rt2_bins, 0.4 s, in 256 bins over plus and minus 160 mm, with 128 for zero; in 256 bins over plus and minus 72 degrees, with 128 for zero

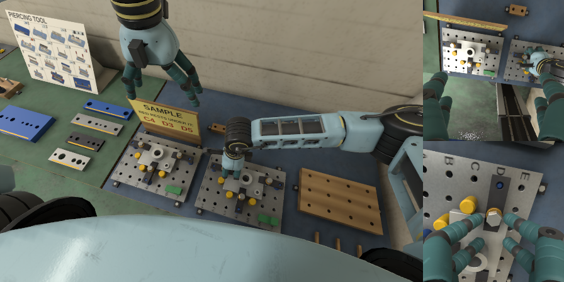R 339 -23 81, 0 0 -100, 100 4 0, 25, tips 18 -21 131, 19 20 131, -19 20 131, -19 -20 131. L 362 143 396, 0 0 -100, 0 -100 0, 112, tips 19 66 131, 19 -66 131, -19 -66 131, -19 66 131. Base. Camera 119 10 653, 48 7 -87, 15 -99 0

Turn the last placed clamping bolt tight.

0 136 132 128 128 128 191 196 128 128 128 128 128 128 128 128 128 128 128 128 128 128 128 128 128 128 0 128 128 128 128 128 128 128 128 128 128 128 128 128 128 128
